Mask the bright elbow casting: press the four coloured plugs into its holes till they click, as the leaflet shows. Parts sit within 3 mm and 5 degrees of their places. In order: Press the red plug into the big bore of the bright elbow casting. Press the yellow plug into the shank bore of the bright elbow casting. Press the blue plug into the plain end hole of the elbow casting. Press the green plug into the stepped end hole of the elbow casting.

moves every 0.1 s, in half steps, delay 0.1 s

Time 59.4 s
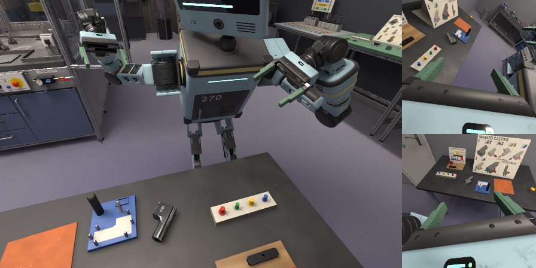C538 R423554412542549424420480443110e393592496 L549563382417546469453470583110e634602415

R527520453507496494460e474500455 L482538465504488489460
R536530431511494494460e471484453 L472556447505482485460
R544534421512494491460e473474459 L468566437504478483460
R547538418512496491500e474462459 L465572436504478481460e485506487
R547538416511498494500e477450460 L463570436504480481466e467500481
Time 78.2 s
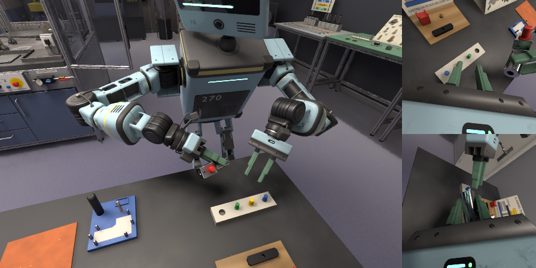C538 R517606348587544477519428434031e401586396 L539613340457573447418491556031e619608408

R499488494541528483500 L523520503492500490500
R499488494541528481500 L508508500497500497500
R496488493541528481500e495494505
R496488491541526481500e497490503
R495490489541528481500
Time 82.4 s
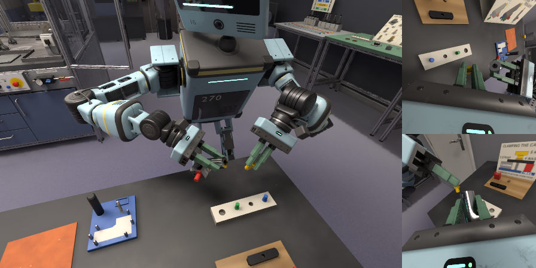C538 R514601343585536463458507410031e399585398 L535600342445573460417448520012e613607405

L483456516531476530500
L482456512529478530500
L484462510524482527500
L487470507519486520500
L489478506516490515500
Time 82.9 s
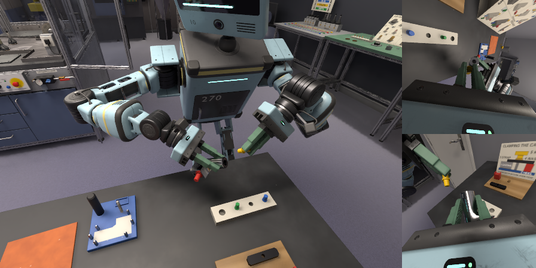C538 R514601343585536463458507410031e399585398 L530589345433566466433426489012e608607403

L493484504510494510500
L496490501506496507500
hold
hold
L495510485
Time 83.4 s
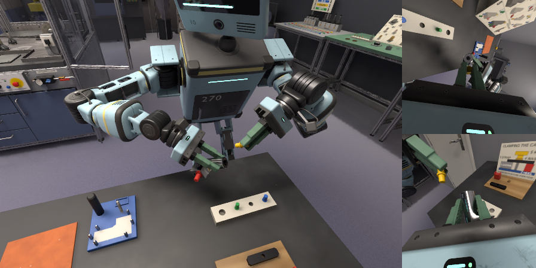C538 R515601343585536463458507410031e399585398 L529586346430563468439423481012e606606403

L489520468500500500500
R500500500 L482528457500500502500
L478530458
L476528477500500502500
L475520497
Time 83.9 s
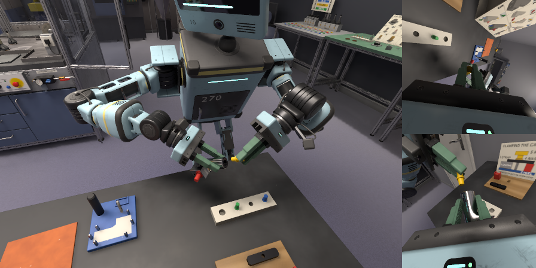C538 R515601343585536463458507410031e399585398 L525592337429563468440422480012e602607402

L479514507
L484510510
L486508509
L485510507
L483510508
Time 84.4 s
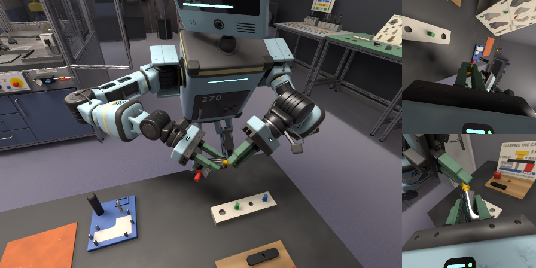C538 R515601343585537463458507410031e399585398 L520596339429563468440422480012e600609402

L486510509
hold
L493504506
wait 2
L500500500
L504496499
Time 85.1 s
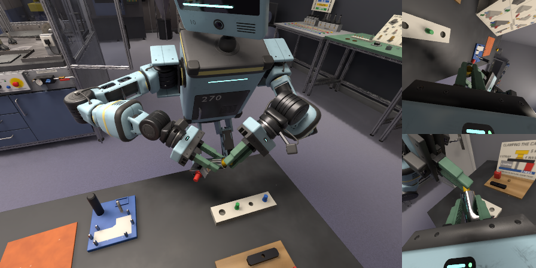C538 R514601343585537463458507410031e398585399 L518597340429562467441422480012e599610402

L507496496
L507496496
hold
hold
hold
L504498499500500500518
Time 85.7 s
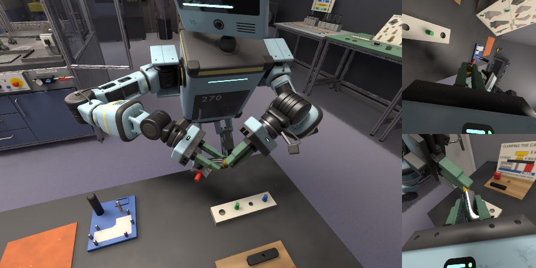C538 R515601343585536462457507410031e399585398 L519596339429563468440422480012e599609402

hold
hold
hold
L513492501
L531480501500500498500
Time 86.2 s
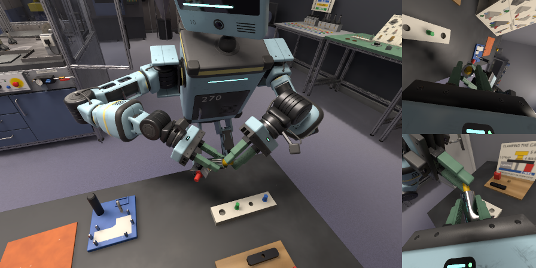C538 R515601343585536463458507410031e399585398 L519596339429563468440422480030e599609402

L546484504492506490500
L553506507481514480500
R501498496506506499500 L553526507473520471500
R499498488519516494500 L547536508473520469500e534506513
R499498478531524491500 L543536507471520470500
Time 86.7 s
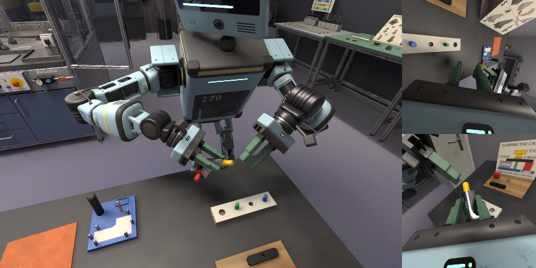C538 R515601342585537461455510411031e399585398 L532597340436569465427432498030e608607403

R497498470539532489500 L541538507470522468500
R497498468544536486500 L541536507472520467500
R497498468546538486500 L541536507472520467500
R495502470546538486500 L540536505471520470500
R494502471546540486500e522496479 L540536505471522470500
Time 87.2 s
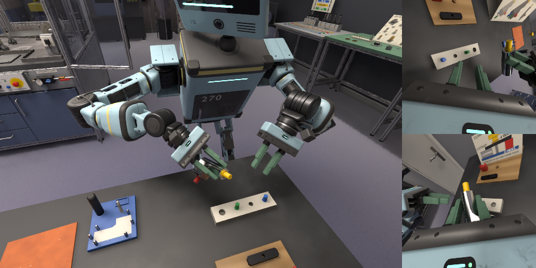C538 R514601334576544452435547440031e403587394 L543607342451575456413460529030e618609408

R492504471546538488500 L540534505473520469500
R492504475546538486500 L541532507473520469500
R493508477546538486500 L536530506473518471500
R493508477546538486500 L529524504479514478500
R491508479546538486500 L519516502487510487500
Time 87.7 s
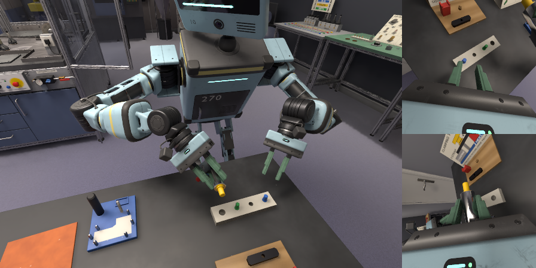C538 R512603327565557449430571491031e408587389 L553615344463574444414495551030e628611415

R492510481546538486500
R492512483546538486500
R491512486546536486500e517492486
R492510490546536486500
R494510491546538488500
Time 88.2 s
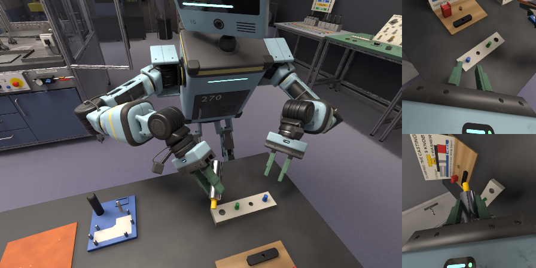C538 R510606322557570456447572545031e414587385 L555617344464574443415500553030e631611417

R496512493548538487500
R495510495546538486500
R495510497546538486500
R498508498546536486500
R500508500546536486500
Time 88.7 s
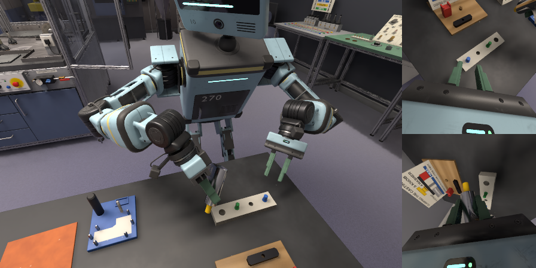C538 R509609321553579470478547585031e419586381 L555617344464574443415500553030e631611417

R500508502546538486500
R500506502542534487500
R500504502532526489500
R500502502521516493500
hold
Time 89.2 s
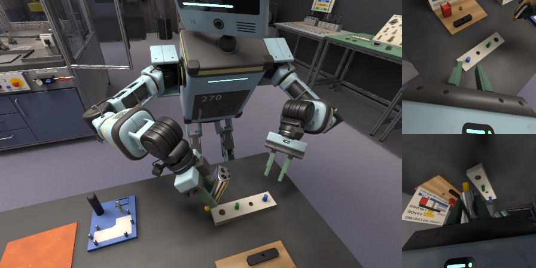C538 R509611321555582484509513599031e423587379 L555617344464574443415500553030e631611417

hold
hold
L494522489
L484542475
L479554468
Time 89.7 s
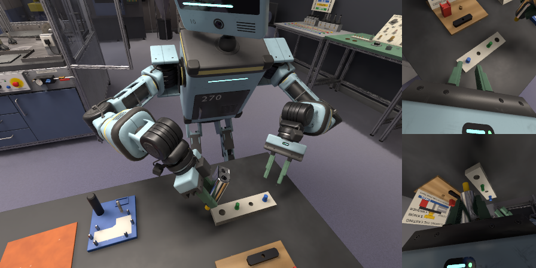C538 R509611321555582485510512599031e423587379 L554620342464574443415500553030e630612417

L478554466
L481544471
R500498500500502498500 L487528480
L494514489
hold
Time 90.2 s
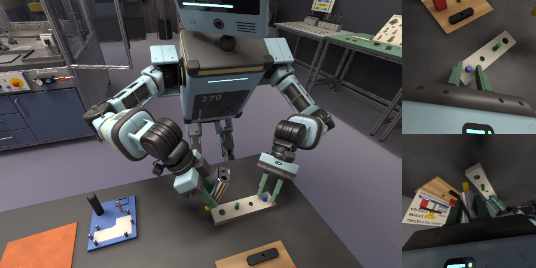C538 R509611321556582484511512599031e423588379 L549631335464574443415500553030e624616415

hold
hold
hold
L500500500500500500470
hold
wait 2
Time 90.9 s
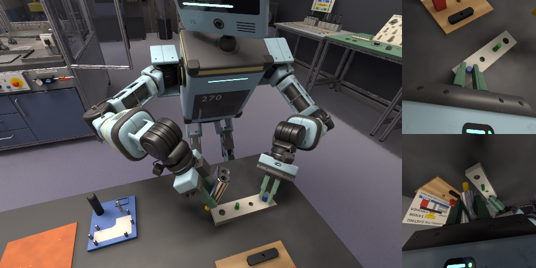C538 R509611321556582484511512599031e423588379 L549631334464574443415500553012e623617415

L500496500
L500476500
L500452502
L495426505500498502500
L490408508501494504500
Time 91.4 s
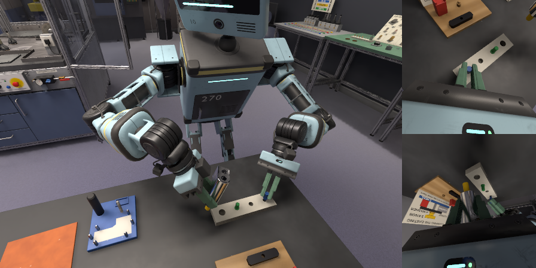C538 R509611321556582484511512599031e423588379 L549626335464574443415500553011e624614414

L481402515500488508500
L472400521499482513500
L462406521500480516500
L450410515498478519500
L437420504498474521500
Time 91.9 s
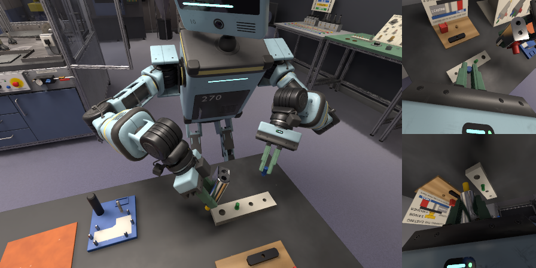C538 R509611321556582484511512599031e423588379 L543601339464570438410492543011e619605407

L427430494498474521500
L419442485498476521500
L422456480498478519500
L438470481499482513500
L458480487500488508500
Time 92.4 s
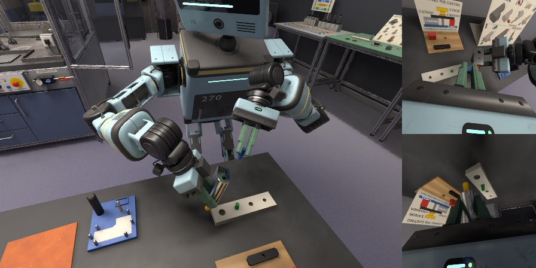C538 R509611321556582484511512599031e423588379 L524584337467563430406475522011e600596398

L480490494
R500498502 L494496499498500502500
L500500500
hold
hold
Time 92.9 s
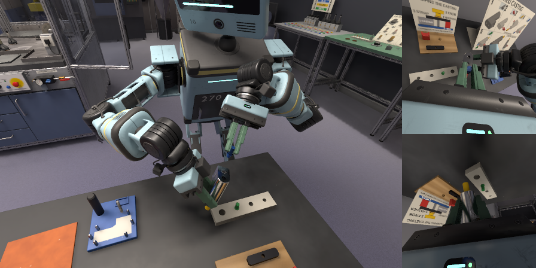C538 R509611321556582484511512599031e423588379 L518581335468561428406471517011e594594397

hold
L499498484
L497498466500498500500
L492498453
L490502447
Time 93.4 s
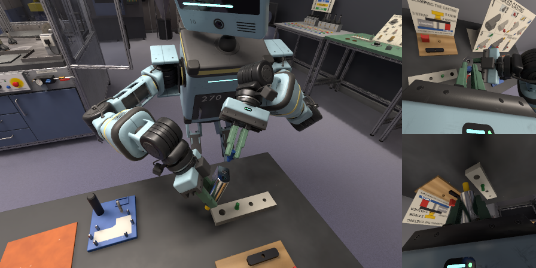C538 R509611321556582484511512599031e423588379 L518581330468562428406471516011e593593396

L489512459498500502500
L491522477
L492524492
L494520499
L492516500
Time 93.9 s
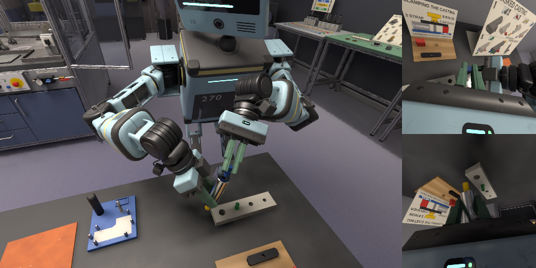C538 R509611321556582484511512599031e423588379 L515585323468561428406470516011e589593396

L494514499
L494518499
L494520499
L494518499
hold
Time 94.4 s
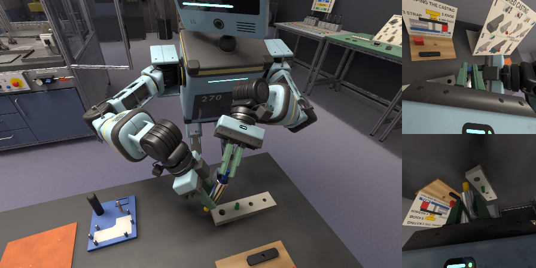C538 R509612321555582484511511599031e423588379 L514588322468561427406470517011e589595397

R500494500
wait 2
L500500502
L502496502
L502494502
L502494502
L502496502
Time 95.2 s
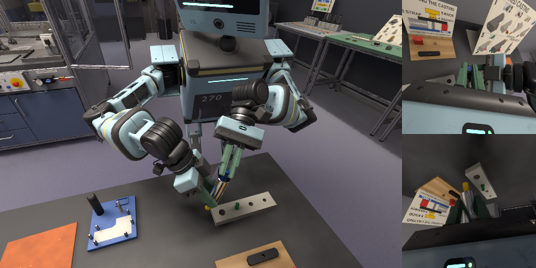C538 R509611321556582484511512599031e423588379 L514588322468561427406470517011e589595397

hold
hold
L502498502500500500520
hold
hold
hold
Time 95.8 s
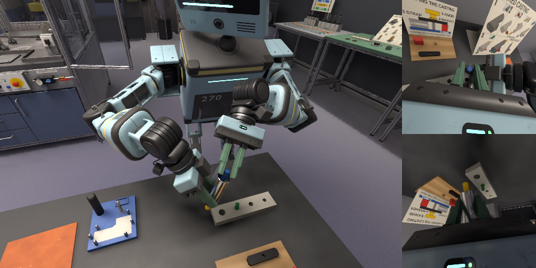C538 R509611321556582484511512599031e423588379 L514588322468561427406470516028e589595397

L506490509502502498500
L516476525
L529484547498510492500
L541520565499524484500
L547560565499534478500
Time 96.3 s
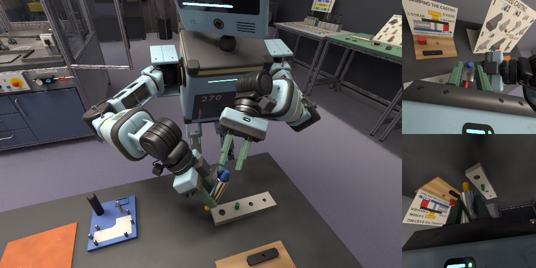C538 R509611321556581484511512599031e423588379 L517585328467562428406473520031e593594397

L546586549499536476500
L541600528499536476500
L537604508499534476500
L533594499500528480500
L525576494501522485500
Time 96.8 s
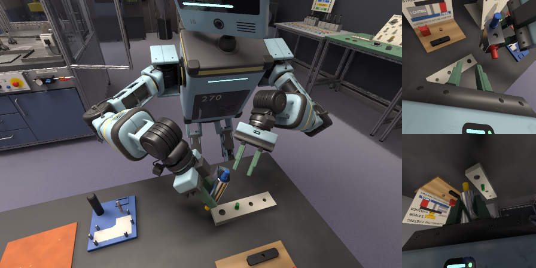C538 R509611321556582484511512599031e423588379 L529606338460568439413493549031e611606404

L517550494500514492500
hold
L502504500
hold
hold
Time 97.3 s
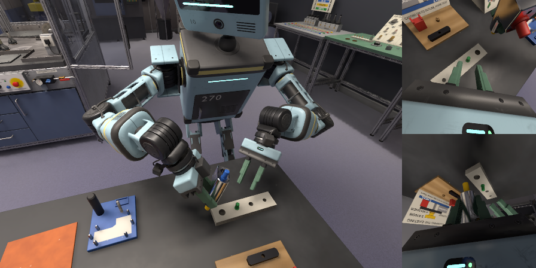C538 R509611321556582484511512599031e423588379 L533618337459571443419499558031e616609407

L491518488
L482538473500500498500
L474550467
L474550465
L479542472
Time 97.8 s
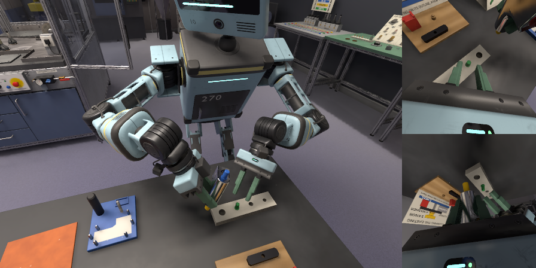C538 R509611321556582484511512599031e423588379 L528626332459572443419500558031e611611407

L485528481
L494512491
L497504497
hold
hold
L502500502500500500470
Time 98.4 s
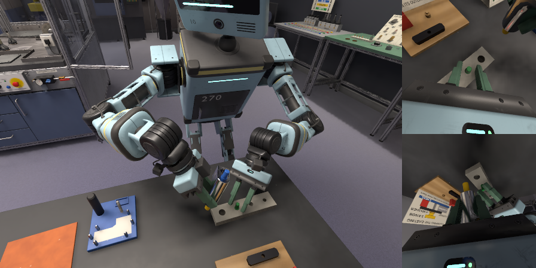C538 R509611321556582484511512599031e423588379 L526631328459571443419500558031e607613406

hold
L500498500
hold
L500494500
L500474500
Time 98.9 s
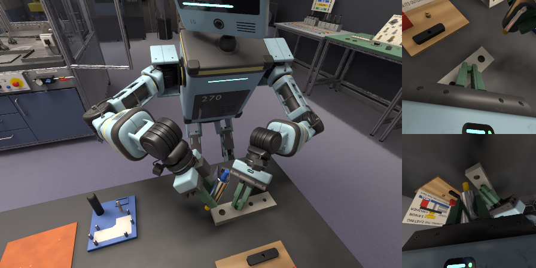C538 R509611321556582484511512599031e423588379 L526631328459571443419500558010e607613406

L500446502500498502500
L501418514499494504500
L502406528500490508500
L504404544501484512500
L502410555501478514500
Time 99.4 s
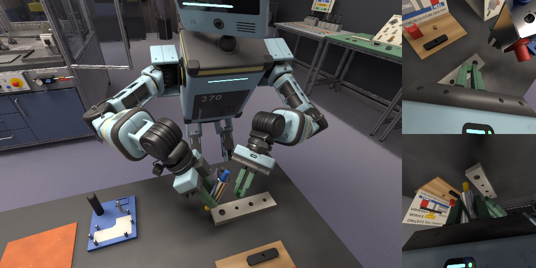C538 R509611321556582484511512599031e423588379 L526615331459570441416498555010e608607404

L496408554500472518500
L485406542499466523500
L473412518499464525500
L465424500499466525500
L469444488500472520500
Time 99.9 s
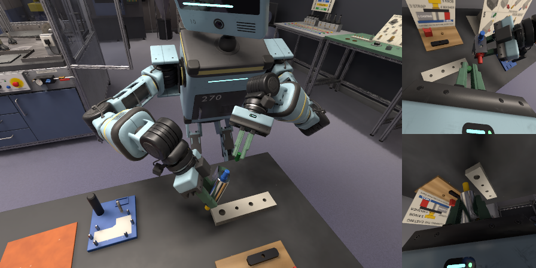C538 R509611321556582484511512599031e423588379 L524590342464562431407481531010e604601400

L477464489499480515500
L489482494
L496494499
hold
hold
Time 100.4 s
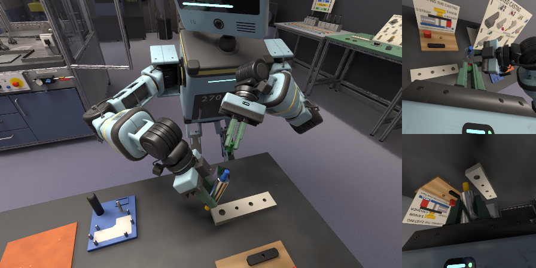C538 R509611321556582484511512599031e423588379 L519582340468559425406471517010e596597398

L496502480
L491502461
L488508447500500502500
L486512448
L488520464
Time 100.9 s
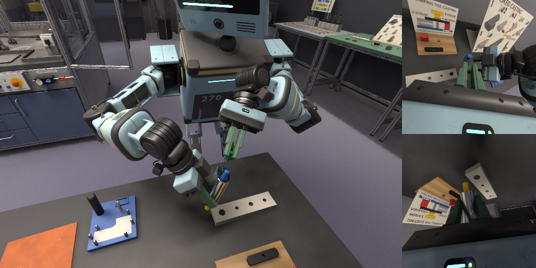C538 R509611321556582484511512599031e423588379 L517583332468559426406470517010e593596397

L488524482
L491524496
L494520499
L494518499
L494518499
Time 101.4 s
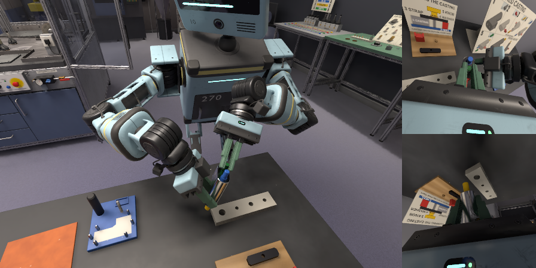C538 R509611321556582484511512599031e423588379 L514589328468558425406470517010e591598397

L496512499
hold
hold
L500500500
L502494502
L502490502
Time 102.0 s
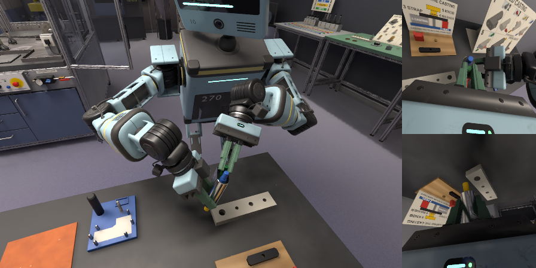C538 R509612321555582484511512599031e423588379 L514590328468558425406470517010e591599398

L502492502
hold
L500496500
hold
hold
L500498502500500500520
